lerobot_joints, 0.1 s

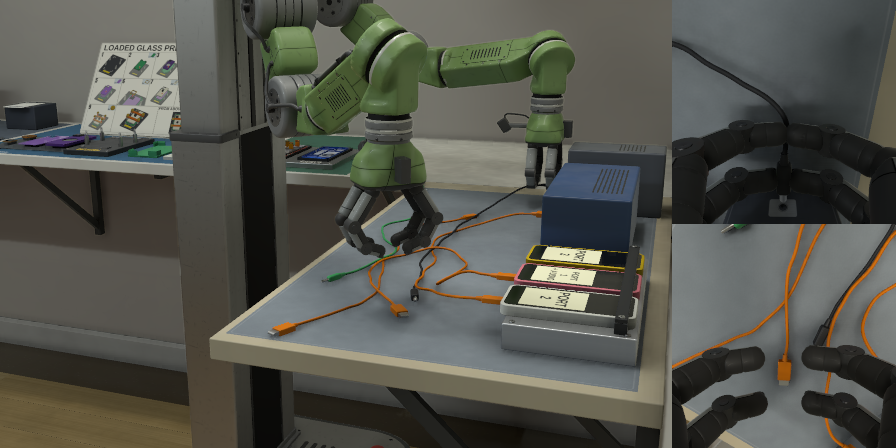R joints 43 9 9 96 117 152 31, 374 -476 922, -1 0 -100, 74 67 0, 24, tips 18 -20 131, 18 20 131, -18 20 131, -18 -20 131. L joints -9 -13 52 58 139 121 58, 481 135 881, 0 1 -100, -1 100 1, 0, tips 18 8 131, 18 -5 131, -18 -11 130, -18 11 129. Torso joints 813. Base. Camera 714 -1482 1251, -37 89 -26, 93 38 -2
{"right_j1.pos": 43.5, "right_j2.pos": 8.7, "right_j3.pos": 9.0, "right_j4.pos": 96.2, "right_j5.pos": 116.5, "right_j6.pos": 151.7, "right_j7.pos": 30.8, "right_grip.pos": 19, "right_thumb_x.pos": 18.5, "right_thumb_y.pos": -19.9, "right_thumb_z.pos": 130.8, "right_index_x.pos": 18.4, "right_index_y.pos": 19.8, "right_index_z.pos": 130.6, "right_middle_x.pos": -18.4, "right_middle_y.pos": 20.1, "right_middle_z.pos": 130.7, "right_ring_x.pos": -18.4, "right_ring_y.pos": -20.2, "right_ring_z.pos": 130.7, "left_j1.pos": -9.0, "left_j2.pos": -13.0, "left_j3.pos": 52.3, "left_j4.pos": 58.3, "left_j5.pos": 138.5, "left_j6.pos": 120.5, "left_j7.pos": 58.1, "left_grip.pos": 0, "left_thumb_x.pos": 18.0, "left_thumb_y.pos": 7.6, "left_thumb_z.pos": 130.7, "left_index_x.pos": 18.4, "left_index_y.pos": -5.2, "left_index_z.pos": 130.7, "left_middle_x.pos": -18.4, "left_middle_y.pos": -10.7, "left_middle_z.pos": 129.9, "left_ring_x.pos": -18.4, "left_ring_y.pos": 11.3, "left_ring_z.pos": 129.5, "t1.pos": 813.3, "forward.pos": 0.0, "left.pos": 0.0, "turn_left.pos": 0.0}

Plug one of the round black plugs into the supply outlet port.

{"right_j1.pos": 43.5, "right_j2.pos": 8.7, "right_j3.pos": 9.0, "right_j4.pos": 96.2, "right_j5.pos": 116.5, "right_j6.pos": 151.7, "right_j7.pos": 30.8, "right_grip.pos": 19, "right_thumb_x.pos": 18.5, "right_thumb_y.pos": -20.2, "right_thumb_z.pos": 130.8, "right_index_x.pos": 18.4, "right_index_y.pos": 19.4, "right_index_z.pos": 130.6, "right_middle_x.pos": -18.4, "right_middle_y.pos": 20.2, "right_middle_z.pos": 130.6, "right_ring_x.pos": -18.4, "right_ring_y.pos": -20.3, "right_ring_z.pos": 130.6, "left_j1.pos": -8.9, "left_j2.pos": -11.4, "left_j3.pos": 51.4, "left_j4.pos": 57.2, "left_j5.pos": 138.9, "left_j6.pos": 120.0, "left_j7.pos": 58.2, "left_grip.pos": 0, "left_thumb_x.pos": 18.2, "left_thumb_y.pos": -6.6, "left_thumb_z.pos": 120.2, "left_index_x.pos": 18.4, "left_index_y.pos": 17.2, "left_index_z.pos": 113.0, "left_middle_x.pos": -18.4, "left_middle_y.pos": 11.2, "left_middle_z.pos": 114.9, "left_ring_x.pos": -18.4, "left_ring_y.pos": -9.4, "left_ring_z.pos": 115.6, "t1.pos": 813.3, "forward.pos": 0.2, "left.pos": 0.0, "turn_left.pos": 0.0}
